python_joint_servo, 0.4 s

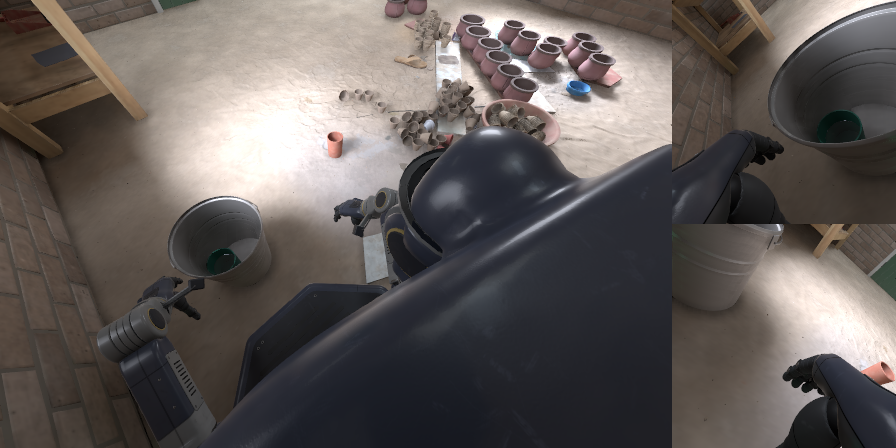R joints 11 -15 30 106 35 -72 -51, 320 -333 181, -5 4 -100, 99 14 -5, 91, tips 15 -6 125, 21 100 125, 4 99 125, -12 100 122, -28 100 105. L joints -4 -3 -3 111 -4 -71 7, 437 166 246, 0 0 -100, -100 0 0, 96, tips 15 12 123, 21 -106 124, 4 -106 125, -13 -107 122, -28 -104 102. Torso joints 21. Camera 79 -45 865, 36 -33 -87, -68 -73 0
right.servo_j([0.198, -0.260, 0.520, 1.854, 0.611, -1.258, -0.886])
right.gripper.move(0.091)
right.move_thumb(0.015, -0.006, 0.125)
right.move_index(0.021, 0.100, 0.125)
right.move_middle(0.004, 0.099, 0.125)
right.move_ring(-0.012, 0.100, 0.122)
right.move_little(-0.028, 0.100, 0.105)
left.servo_j([-0.070, -0.048, -0.047, 1.932, -0.076, -1.243, 0.117])
left.gripper.move(0.096)
left.move_thumb(0.015, 0.012, 0.123)
left.move_index(0.021, -0.106, 0.124)
left.move_middle(0.004, -0.106, 0.125)
left.move_ring(-0.013, -0.107, 0.122)
left.move_little(-0.028, -0.104, 0.102)
torso.move(0.021)

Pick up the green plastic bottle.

right.servo_j([0.337, -0.002, 0.921, 1.626, 0.559, -1.622, -1.445])
right.gripper.move(0.090)
right.move_thumb(0.015, -0.006, 0.124)
right.move_ring(-0.013, 0.100, 0.122)
